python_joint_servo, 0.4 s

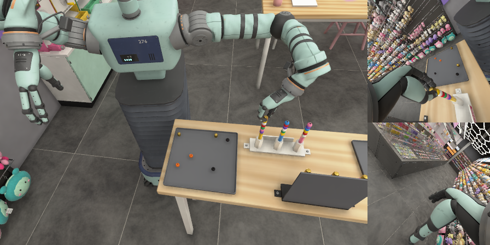R joints 138 56 -89 88 -112 98 -149, 527 -84 1250, 0 0 -100, 100 0 0, 81, tips 13 -10 103, 18 89 104, 3 90 105. L joints -11 87 28 99 150 -95 -32, 375 454 988, -1 0 -100, -42 91 0, 5, tips 13 -30 104, 21 -47 106, 5 -49 105. Torso joints 217. Base. Camera 866 249 1592, -62 -9 -78, -3 100 -9
right.servo_j([2.405, 0.981, -1.557, 1.540, -1.954, 1.719, -2.595])
right.gripper.move(0.081)
right.move_thumb(0.013, -0.010, 0.103)
right.move_index(0.018, 0.089, 0.104)
right.move_middle(0.003, 0.090, 0.105)
left.servo_j([-0.193, 1.523, 0.484, 1.736, 2.625, -1.665, -0.551])
left.gripper.move(0.005)
left.move_thumb(0.013, -0.030, 0.104)
left.move_index(0.021, -0.047, 0.106)
left.move_middle(0.005, -0.049, 0.105)
torso.move(0.217)
base.move(0.000, 0.000, 0.000)

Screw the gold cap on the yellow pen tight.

right.servo_j([2.407, 0.982, -1.556, 1.542, -1.954, 1.720, -2.595])
left.servo_j([-0.423, 1.437, 0.728, 1.938, 2.270, -1.399, -0.119])
left.gripper.move(0.009)
left.move_thumb(0.013, -0.029, 0.104)
left.move_index(0.021, -0.050, 0.106)
left.move_middle(0.005, -0.052, 0.105)
